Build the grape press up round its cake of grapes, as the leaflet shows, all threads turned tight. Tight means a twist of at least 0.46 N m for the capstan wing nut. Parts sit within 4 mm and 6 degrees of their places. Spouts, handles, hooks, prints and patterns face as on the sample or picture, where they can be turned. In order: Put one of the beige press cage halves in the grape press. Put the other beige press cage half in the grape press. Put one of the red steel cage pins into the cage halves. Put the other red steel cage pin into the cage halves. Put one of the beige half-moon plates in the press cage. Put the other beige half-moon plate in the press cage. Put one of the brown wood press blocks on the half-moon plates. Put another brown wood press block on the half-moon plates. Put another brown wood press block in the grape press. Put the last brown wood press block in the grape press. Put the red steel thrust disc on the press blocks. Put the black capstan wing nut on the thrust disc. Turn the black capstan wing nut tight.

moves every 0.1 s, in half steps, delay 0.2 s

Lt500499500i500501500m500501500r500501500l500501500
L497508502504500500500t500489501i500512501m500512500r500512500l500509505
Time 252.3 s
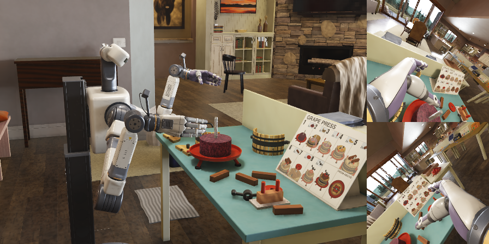C515 R508590599562521575578496437096t515488623i521606624m504606625r487607622l472604602e431660581 L537577768548533419413508452096t515512623i521394624m504394625r487393622l472396602e464642789

L492522507512502500500i500513501l500508504
L487540513522504501500t500485501i500513501m500512500r500512500
L482554516530504503500t500487500i500512500m500512500r500512500l501510504
L478564518537504503500t500487500i500511500m500512500r500512500l500513502
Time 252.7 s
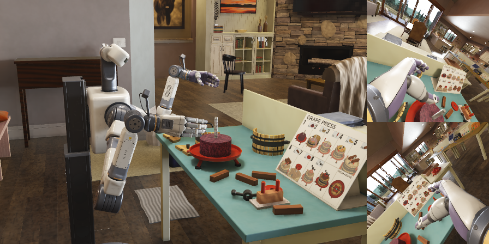C515 R508590599562521575578496437096t515488623i521606624m504606625r487607622l472604602e431660581 L535582769547539421412511454079t515500624i521408626m504406625r487405622l472405607e462644791

L478568518539504502500t500488500i500510500m500512500r500512500l500513501
L476570519539506502500t500488500i500511500m500512500r500512500l500510500
L476570519536506502500t500496500i500503500m500501500r500506500l500502499
L476568519536506502500t501482497i500510498m500504499r500506500l500503500
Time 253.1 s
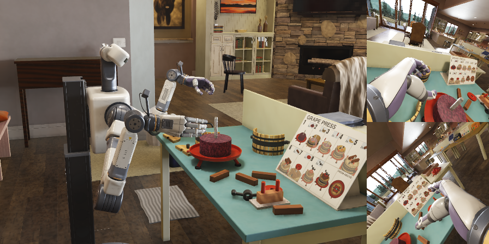C515 R508590599562521575578496437096t515488623i521606624m504606625r487607622l472604602e431660581 L531596773544559433411521461049t515485624i521421626m504421625r488420622l473421609e453649797

L477568516538504501500t500498500i500503500m500504500l500503500
L477568516539504500500t500492499i500507499m500505499
L477570516538506501500t501481495i500512498m500509499
L476570519538506501500t500504500i500498500m500501500
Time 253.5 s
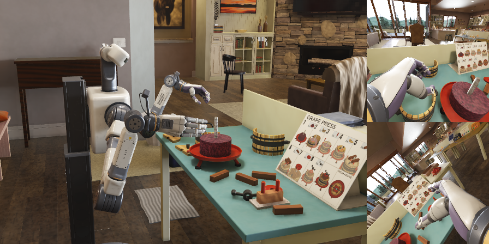C515 R508590599562521575578496437096t515488623i521606624m504606625r487607622l472604602e431660581 L526610777542575449409530470034t515476624i521428625m504426625r488426622l473424609e442653801

L477570516537504499500
L477570516537504499500t499515503e440524506
L477572516538504501500e439524504
L480574514532504499500
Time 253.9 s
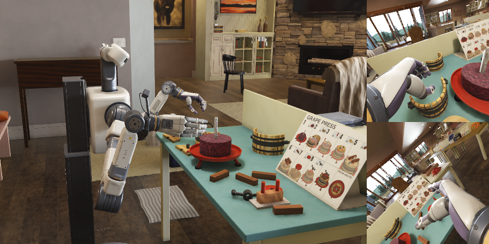C515 R508590599562521575578496437096t515488623i521606624m504606625r487607622l472604602e431660581 L521625781541586468409537482036t515478624i521427625m504427625r488426622l473424609e430658804

L488578507523504500500
L497572502513502499500
L502554499
L503532498
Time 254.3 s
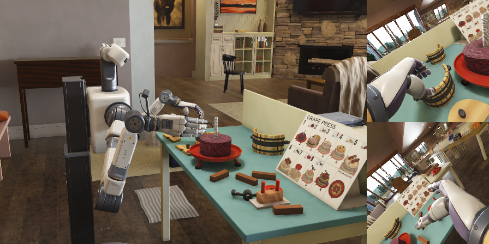C515 R508590599562521575577496437096t515488623i521606624m504606625r487607622l472604602e431660581 L519640784540590483408539491039t515480624i521426625m504427625r488426622l473424609e419663803

L502514499
hold
hold
hold
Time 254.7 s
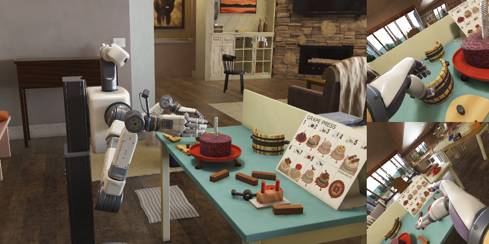C515 R508590599562521575577496437096t515488623i521606624m504606625r487607622l472604602e431660581 L519644784541590483409540491039t515480624i521426625m504427625r488426622l473424609e416665801

L502512499
L502528499
L503542498501500502500
L503544498
L503538498
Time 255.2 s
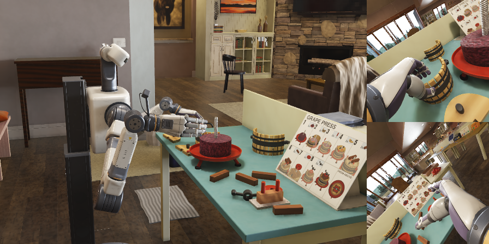C515 R508590599562521575577496437096t515488623i521606624m504606625r487607622l472604602e431660581 L519649784540590484408539491039t515480624i521426625m504427625r488426622l473424609e414667800

L503528498
L502516499
hold
hold
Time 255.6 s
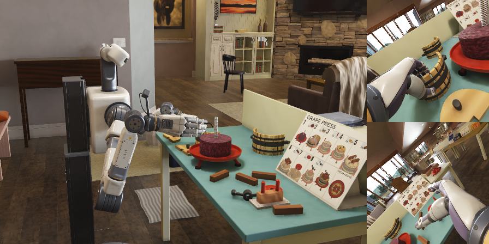C515 R508590599562521575577496437096t515488623i521606624m504606625r487607622l472604602e431660581 L520655783540590484408539491039t515480624i521426625m504427625r488426622l473424609e411668798

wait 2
Lt500494500i500504500m500504500r500505500l500504500
hold
Lt500494500i500504500m500504500r500505500l500504500
Lt500495500i500504500m500504500r500505500l500505500
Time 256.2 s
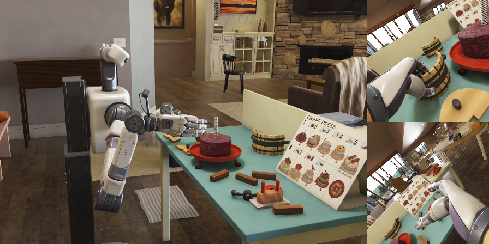C515 R508590599562521575577496437096t515488623i521606624m504606625r487607622l472604602e431660581 L520655783540590484408539491032t515476624i521429625m504430625r488430622l473427609e411668798

Lt500496500i500504500m500504500r500505500l500505500
Lt500496500i500504500m500504500r500505500l500505500
Lt500496500i500504500m500504500r500505500l500505500
Lt500496500i500504500m500504500r500505500l500505500
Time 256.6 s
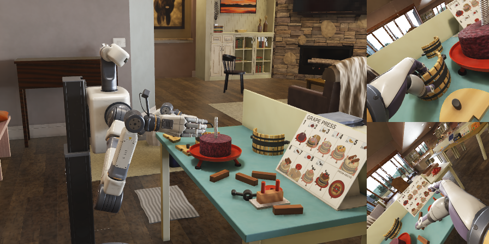C515 R508590599562521575577496437096t515488623i521606624m504606625r487607622l472604602e431660581 L520655783540590484408539491022t515471624i521434625m504434625r488436622l472433609e411668798

Lt500496500i500504500m500504500r500505500l500500499
Lt500496500i500504500m500505500r500505500l500498500
Lt500495500i500504500m500505500r500505500l500498500
Lt499500500i500505500m500505500r500505500
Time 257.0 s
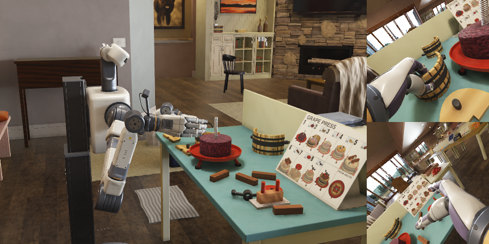C515 R508590599562521575577496437096t515488623i521606624m504606625r487607622l472604602e431660581 L520655783540590484408539491013t515467625i521439625m504439625r488442622l472435609e411668798

Lt500501500i500499500m500505500r500506500
Lm500505500r500501500
Li500499499m500505500
Lt500490497i500505499m500501499r500502499
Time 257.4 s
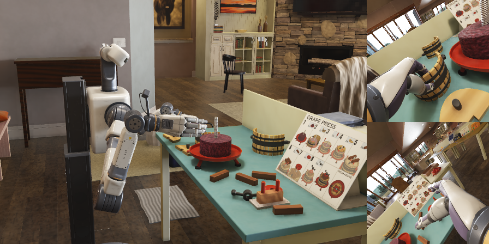C515 R508590599562521575577496437096t515488623i521606624m504606625r487607622l472604602e431660581 L520655783540590484408539491011t515468625i521439626m504445625r487446622l472434609e411668798

Lt502474490i499514496m500505497r500504498l500501500
Lt504462481i499521492m501509494r501506498l500502500
Lt505460478i499522490m501511494r501507497
Li499523490m501512494l501503500
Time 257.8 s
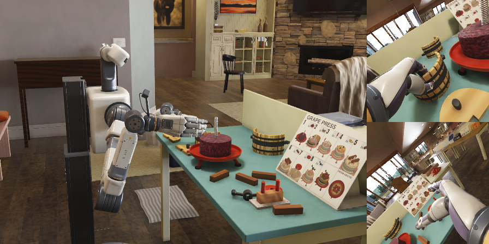C515 R508590599562521575577496437096t515488623i521606624m504606625r487607622l472604602e431660581 L520655783540590484408539491005t516464624i521441625m504446625r487447622l472435609e411668798

L500492500
L500482500t503462479i498523489l500502500
L500464500i501524489r501503499l500502500
L500448500
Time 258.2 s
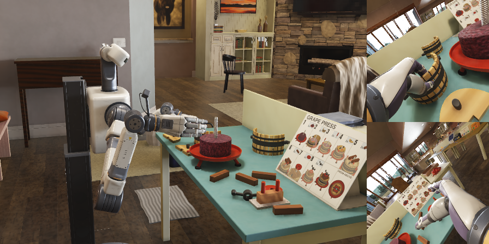C515 R508590599562521575577496437096t515488623i521606624m504606625r487607622l472604602e431660581 L520654783540590484408539491004t518462624i519440625m505447625r488451620l473438609e412668798

L500442500t501462479i497523489m500510494r501504498l500502499
L500452500
L500470500
L500486500
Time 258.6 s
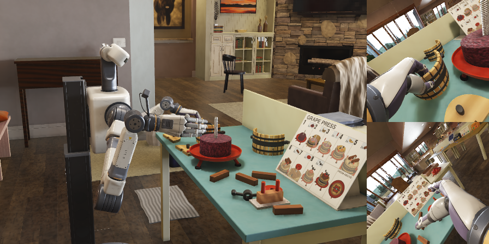C515 R508590599562521575577496437096t515488623i521606624m504606625r487607622l472604602e431660581 L520644783540590484408539491004t518463624i519441625m505447625r488449621l472440608e417665801

Li501524489r500501500
hold
hold
Lt500462479i497522490r501506497
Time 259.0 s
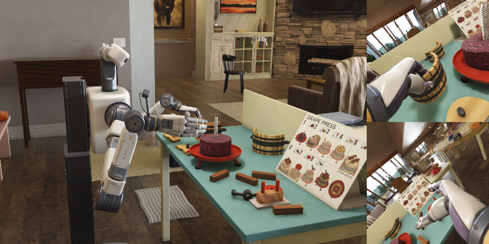C515 R508590599562521575577496437096t515488623i521606624m504606625r487607622l472604602e431660581 L520643783540590484408539491004t518463624i523441625m505447624r488448622l472440608e419664802

hold
hold
L499484494500504500500i499524489r501504498
L494466487500508500500
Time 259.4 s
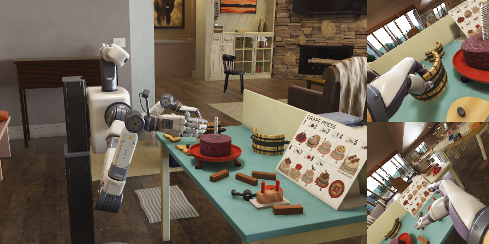C515 R508590599562521575577496437096t515488623i521606624m504606625r487607622l472604602e431660581 L520643783540590484408539491004t517463624i520441625m505447624r488449621l472440608e419664802

L493440476500514500500e539476514
L490420468500518500500
L489404462498522501500
L486398457499526503500
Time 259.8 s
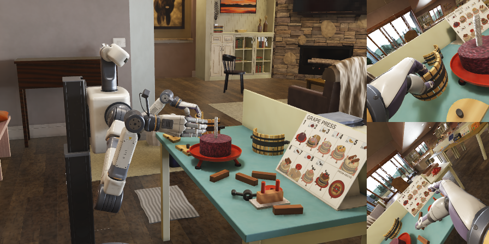C515 R508590599562521575577496437096t515488623i521606624m504606625r487607622l472604602e431660581 L519632779538590480408539499004t517463624i522441625m505447624r488448621l472440608e425659805

L484400451499528503500
L484404447499532503500
L481422441499534503500t499463479
L481440437500538504500e563458488
